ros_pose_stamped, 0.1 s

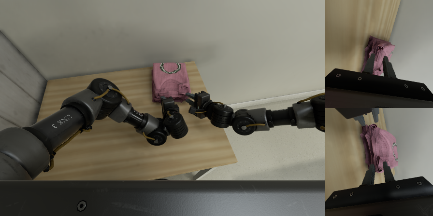R 561 -128 85, 75 48 -46, 48 9 87, 24. L 539 -4 87, 85 22 -48, 48 8 87, 24. Base. Head 0 58. Camera 119 0 698, 53 0 -85, 0 -100 0
right_pose: {position: {x: 0.5612, y: -0.1280, z: 0.0848}, orientation: {x: 0.477, y: 0.709, z: 0.477, w: 0.207}}
right_gripper: {position: 0.0238}
left_pose: {position: {x: 0.5387, y: -0.0041, z: 0.0865}, orientation: {x: 0.540, y: 0.671, z: 0.410, w: 0.301}}
left_gripper: {position: 0.0235}
base: {forward: 0.0000, left: 0.0000, turn_left: 0.000}
head: {pan: 0.000, tilt: 1.012}

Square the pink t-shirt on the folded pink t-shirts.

right_pose: {position: {x: 0.5655, y: -0.1271, z: 0.0880}, orientation: {x: 0.487, y: 0.712, z: 0.465, w: 0.198}}
right_gripper: {position: 0.0318}
left_pose: {position: {x: 0.5386, y: -0.0040, z: 0.0867}, orientation: {x: 0.544, y: 0.671, z: 0.403, w: 0.302}}
left_gripper: {position: 0.0295}
